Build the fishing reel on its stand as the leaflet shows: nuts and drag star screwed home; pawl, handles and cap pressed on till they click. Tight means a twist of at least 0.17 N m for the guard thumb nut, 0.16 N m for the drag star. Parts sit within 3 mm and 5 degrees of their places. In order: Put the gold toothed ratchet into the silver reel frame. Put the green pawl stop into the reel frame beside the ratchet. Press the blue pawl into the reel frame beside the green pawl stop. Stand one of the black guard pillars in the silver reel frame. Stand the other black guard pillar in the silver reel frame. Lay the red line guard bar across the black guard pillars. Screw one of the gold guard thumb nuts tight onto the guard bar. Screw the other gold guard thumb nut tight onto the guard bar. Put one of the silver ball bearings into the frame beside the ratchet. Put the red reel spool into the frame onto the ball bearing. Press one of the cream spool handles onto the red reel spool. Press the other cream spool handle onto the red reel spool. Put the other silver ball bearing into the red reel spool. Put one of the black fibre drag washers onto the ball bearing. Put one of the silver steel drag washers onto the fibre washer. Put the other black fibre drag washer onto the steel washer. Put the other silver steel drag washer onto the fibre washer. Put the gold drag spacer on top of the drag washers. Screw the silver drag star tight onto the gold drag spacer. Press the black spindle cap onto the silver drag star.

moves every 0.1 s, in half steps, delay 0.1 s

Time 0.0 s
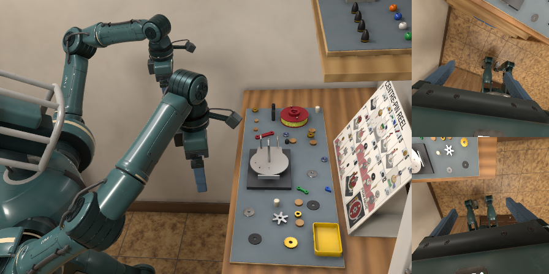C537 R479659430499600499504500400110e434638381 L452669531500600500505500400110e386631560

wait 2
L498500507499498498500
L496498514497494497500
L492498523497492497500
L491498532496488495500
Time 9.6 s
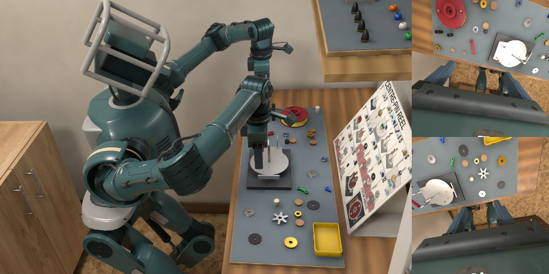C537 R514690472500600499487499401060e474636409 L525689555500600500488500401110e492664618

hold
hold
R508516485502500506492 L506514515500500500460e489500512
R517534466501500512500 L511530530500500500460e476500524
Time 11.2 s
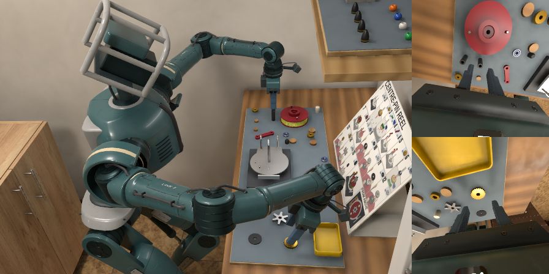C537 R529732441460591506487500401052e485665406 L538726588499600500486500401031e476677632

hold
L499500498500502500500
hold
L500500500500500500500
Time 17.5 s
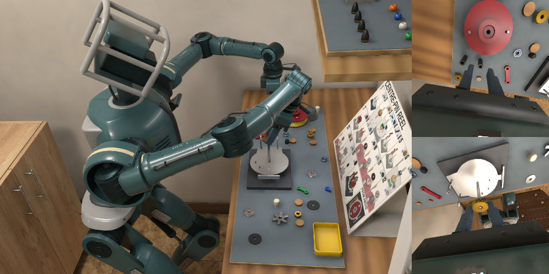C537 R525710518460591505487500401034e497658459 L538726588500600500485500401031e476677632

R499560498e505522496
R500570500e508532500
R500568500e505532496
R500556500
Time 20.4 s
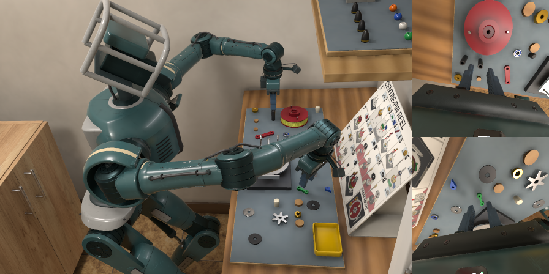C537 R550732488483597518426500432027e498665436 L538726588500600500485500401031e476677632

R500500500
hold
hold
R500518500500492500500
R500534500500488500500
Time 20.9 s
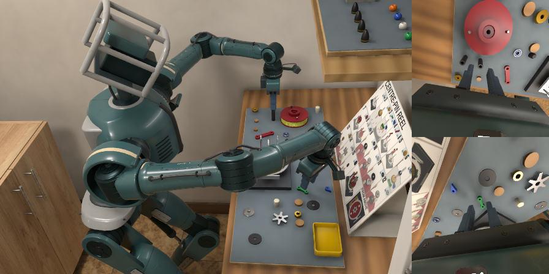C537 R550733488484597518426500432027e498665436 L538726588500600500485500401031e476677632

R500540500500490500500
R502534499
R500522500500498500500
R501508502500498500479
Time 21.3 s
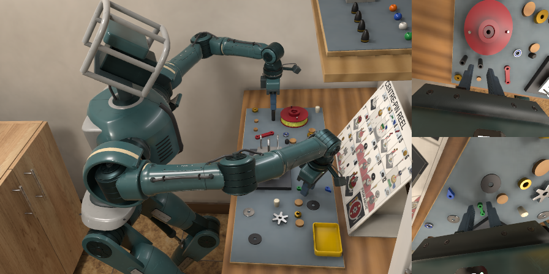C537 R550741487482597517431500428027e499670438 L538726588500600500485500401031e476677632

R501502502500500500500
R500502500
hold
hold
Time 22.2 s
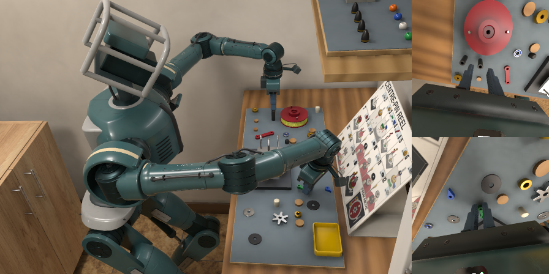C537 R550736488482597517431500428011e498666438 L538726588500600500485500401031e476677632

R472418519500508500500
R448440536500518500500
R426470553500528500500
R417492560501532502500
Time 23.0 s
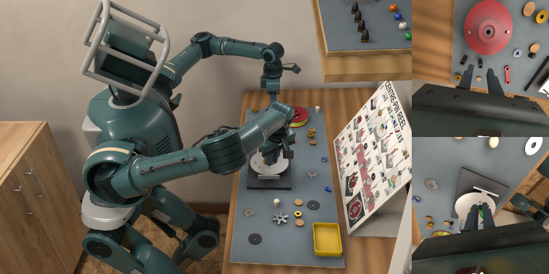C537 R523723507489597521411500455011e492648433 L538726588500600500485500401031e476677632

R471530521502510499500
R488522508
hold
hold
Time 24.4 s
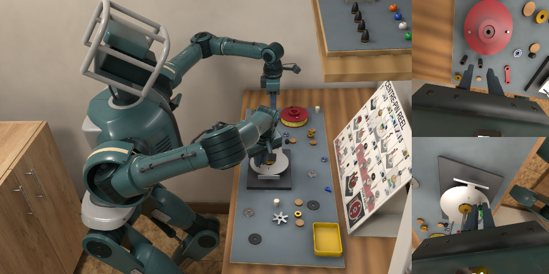C537 R517729511491597523408500461011e492647436 L538726588500600500485500401031e476677632

R500510500500498500500
R500510500
R500512500
R500512500
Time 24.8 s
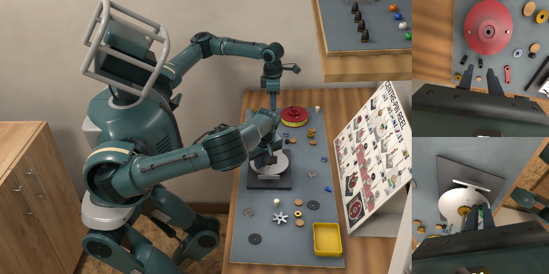C537 R517731511490597522409500460011e493648436 L538726588500600500485500401031e476677632

R500508500
R500504500
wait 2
R500496500
R500488500
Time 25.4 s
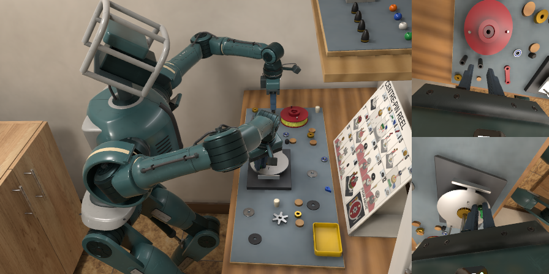C537 R517732511490597522409500460011e493648436 L538726588500600500485500401031e476677632

R500482500
R500482500
hold
hold
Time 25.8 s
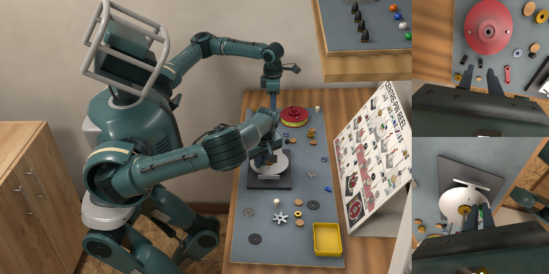C537 R517729511491597522409500460011e493647436 L538726588500600500485500401031e476677632

hold
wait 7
R500504500
R500510500
R500512500
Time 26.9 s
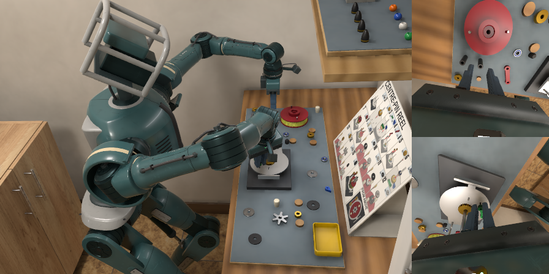C537 R517729511491597522409500460011e493648436 L538726588500600500485500401031e476677632

R500510500
R500510500
R500512500
R500510500
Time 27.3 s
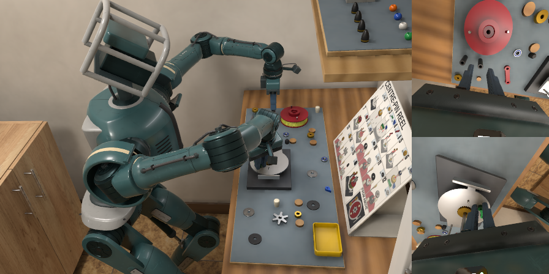C537 R517731511490597522409500460011e493648436 L538726588500600500485500401031e476677632

hold
hold
R500502500498500501515
R500500500498500501508
hold
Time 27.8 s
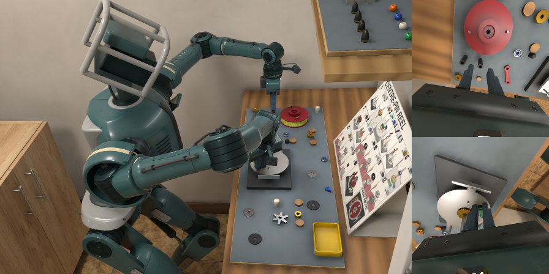C537 R517732511490597522409500460012e493649436 L538726588500600500485500401031e476677632

hold
hold
hold
R505480496500504500500
R513464494500514500510
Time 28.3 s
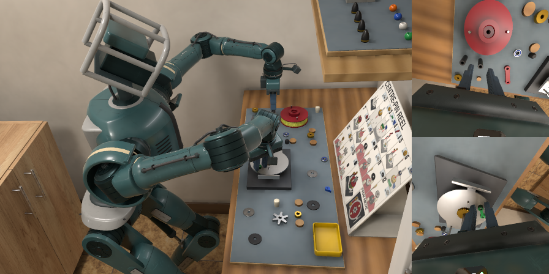C537 R517732511490597522408500460019e493648436 L538726588500600500485500401031e476677632

R526472490498542501500e487470504
R540490486495568504500e486466515
R547498482493580504500
R550500479492584502500
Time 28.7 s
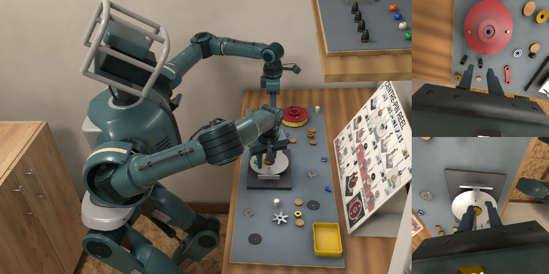C537 R524727508497598521400498496029e490642438 L538726588500600500485500401031e476677632

R552502479492586502500
R552502479494584502500
R550502477494584502500e500492529
R550502477492586502500e509510518
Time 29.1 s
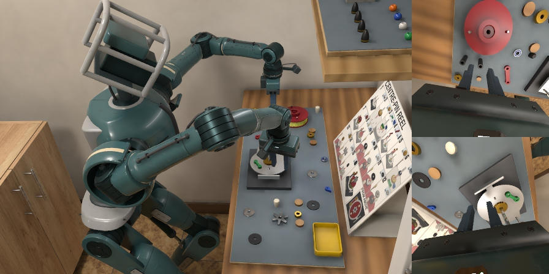C537 R533727504506599515414497551029e489638443 L538726588500600500485500401031e476677632

R550502477495584504500e515526510
R548502478497584505500e516532506
R546502478500584506500e517532510
R546502480502582506500e517534510
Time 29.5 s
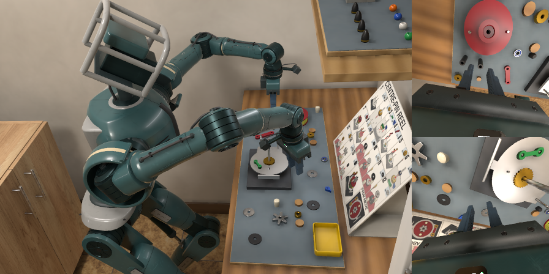C537 R545728499510599505463499593029e492643446 L538726588500600500485500401031e476677632

R546502480502584508500e517536514
R546502480502584508500e517542516
R546502480502586508500e516544520
R544502481502584508500e515546523
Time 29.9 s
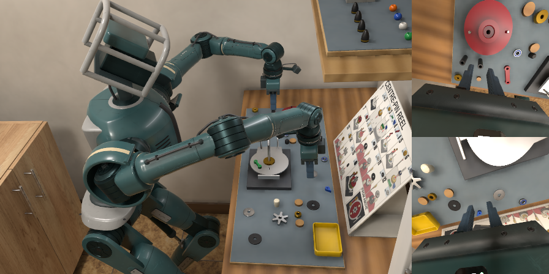C537 R556728494505600501534498594029e497654450 L538726588500600500485500401031e476677632

R542504481502582506500e514548527
R539508484502578506500e511554530
R528520490501552504500
R517530493501524502500
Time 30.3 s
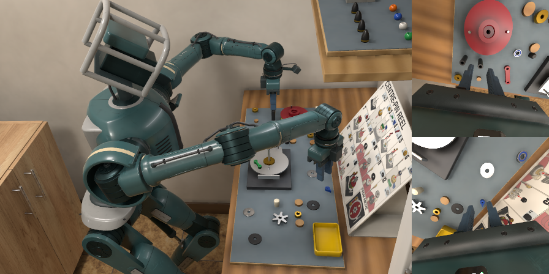C537 R564729491501600500578499562029e499662455 L538726588500600500485500401031e476677632

R507520496
R502506499
R500500500499500498500
R500500500
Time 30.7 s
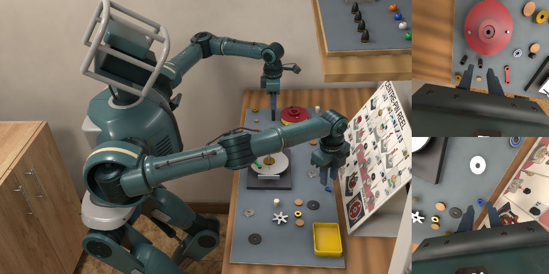C537 R566733490500600500584500554029e499667457 L538726588500600500485500401031e476677632

hold
hold
R500514500500508500500
R498530501500514500500
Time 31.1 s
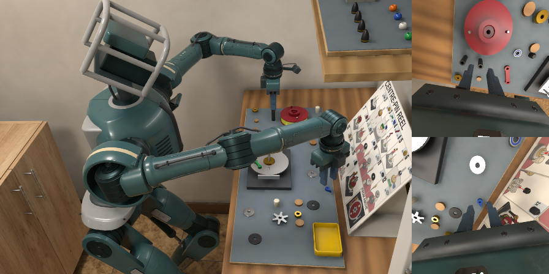C537 R566733490500600500585500553029e499667457 L538726588500600500485500401031e476677632

R498538501500510500500
R500538500
R500526500
R500512500500498500478e501514496
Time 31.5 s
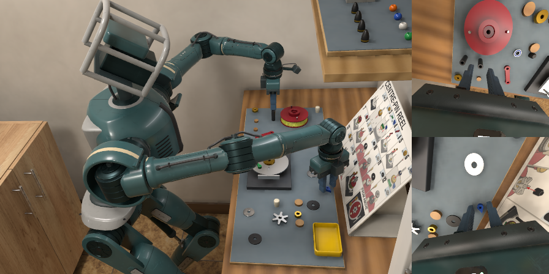C537 R566741490500600500588500547029e500671457 L538726588500600500485500401031e476677632

Re503512497
R502500499500502500500
R500500500
hold
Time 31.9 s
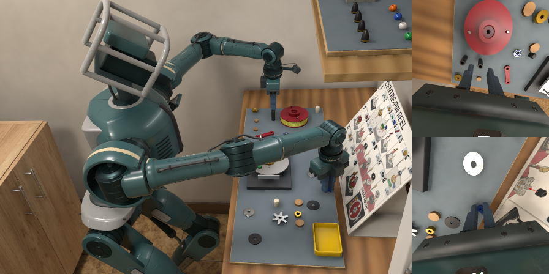C537 R566742490500600500588500547013e500673457 L538726588500600500485500401031e476677632

hold
hold
hold
R498476501
R494454502500496500500
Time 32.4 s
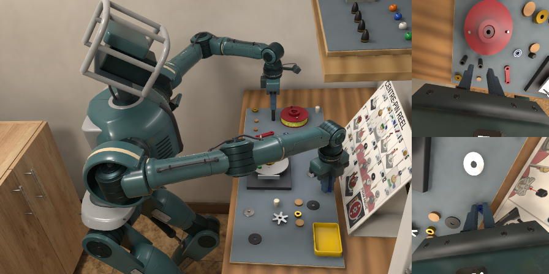C537 R566740490500600500588500547013e500671456 L538726588500600500485500401031e476677632

R483446507500478500500
R472454512500454500500
R463468517500434500500
R458482519501422502500
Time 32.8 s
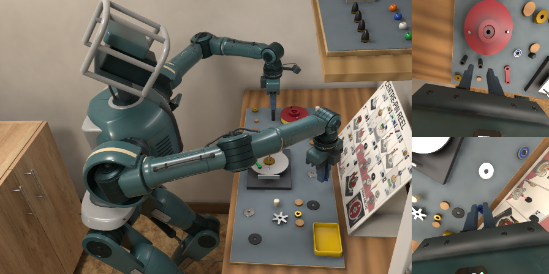C537 R562731492501600500574500567013e499664452 L538726588500600500485500401031e476677632

R454490520499418502500
R452492522498416501500
R450492523500416500500
R450492521500416500500
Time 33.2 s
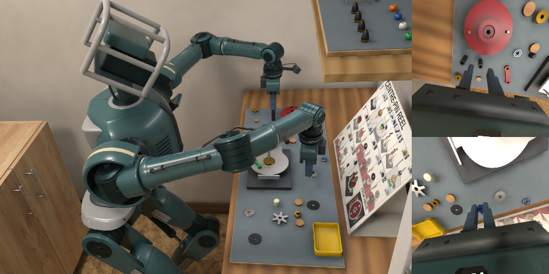C537 R550728497500600500511500599013e498658445 L538726588500600500485500401031e476677632

R452492520500416500500
R452492522500418500500
R450494523500416500500
R450492523498416501500e496490493
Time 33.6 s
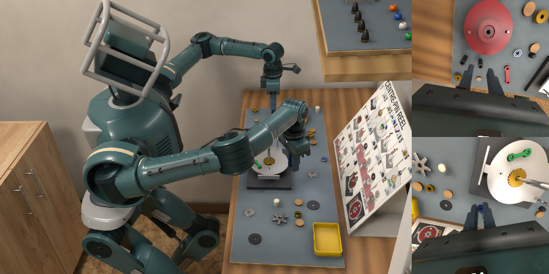C537 R539727502501600500449500586013e497656441 L538726588500600500485500401031e476677632

R452492522498416501500e497492497
R452492522500416500500e499496496
R454496520501418502500e498500494
R456500519501422502500
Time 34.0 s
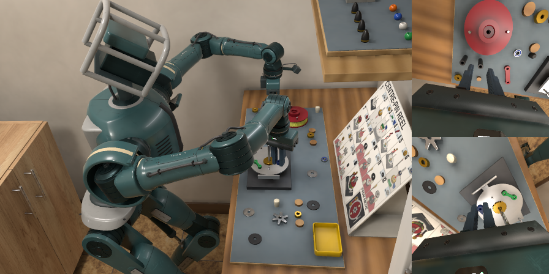C537 R528725507500600500408500539013e496655440 L538726588500600500485500401031e476677632

R468514513500446500500
R485526506500476500500
R494520502
hold
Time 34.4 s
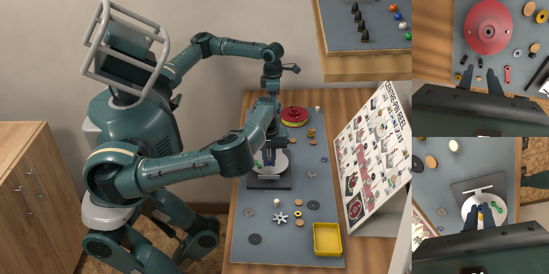C537 R524728508500600500401500514013e497657440 L538726588500600500485500401031e476677632

R500500500500500500500
R500500500
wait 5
R501502502500504500500
R499508502500512500500
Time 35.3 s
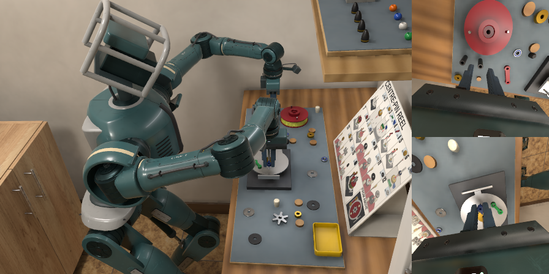C537 R524729509500600500401500515013e497657441 L538726588500600500485500401031e476677632

R499510502500516500500
R501510502500510500500
R500512500
R500512500
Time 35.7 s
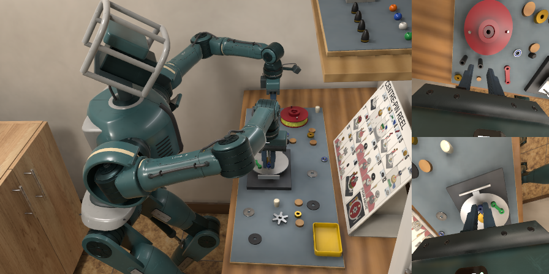C537 R524731509500600500403500522013e497658441 L538726588500600500485500401031e476677632

R500510500
R500512500
R500510500
R500508500
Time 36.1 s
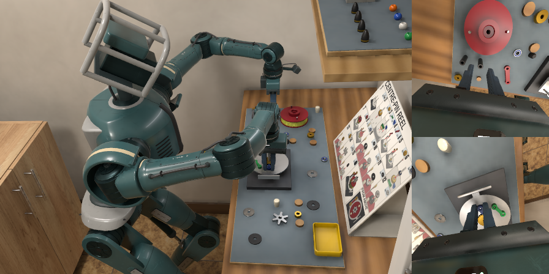C537 R524733509500600500403500522013e498659441 L538726588500600500485500401031e476677632

hold
hold
R500502500500500500514 L500518500
R500500500500500500508 L498534501
L498538501
